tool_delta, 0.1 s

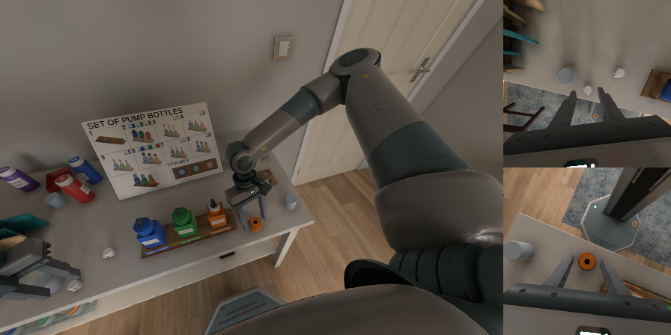R 15 553 252, 16 95 -25, -84 0 -55, 66. L -490 524 71, 0 100 0, 75 0 66, 52. Base. Camera 1383, 1 74 67, 100 -1 0

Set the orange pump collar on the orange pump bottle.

R500500509500500500500 L500500500 B500500500
